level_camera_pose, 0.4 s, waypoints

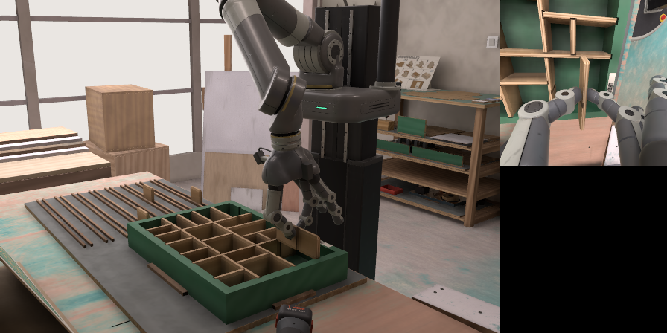R 91 387 1010, 11 99 7, 81 -13 58, 2, tips 0 -14 175, 30 108 170, 0 12 177, -30 96 176. Base. Camera 502, 0 25 97, 100 0 0
R523597503511599507581487558002t500500500i500500500m500500500r500500500 B500500500

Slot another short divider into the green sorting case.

R523599502511599507581487558000t500525487i500501500m500462476
